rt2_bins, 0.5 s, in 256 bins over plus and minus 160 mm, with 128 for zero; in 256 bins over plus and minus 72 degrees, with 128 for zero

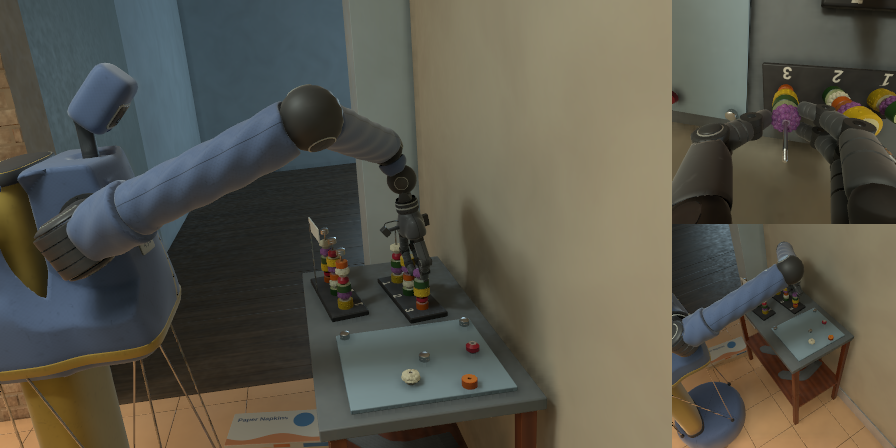R 848 12 130, 14 1 -99, -15 99 -1, 30, tips 0 -26 176, 15 26 178, -15 26 178. Base. Camera 556 -1370 736, 5 95 -31, 99 -8 -9

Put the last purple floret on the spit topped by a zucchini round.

0 128 128 127 128 128 128 187 128 118 129 128 137 129 128 137 130 128 128 128
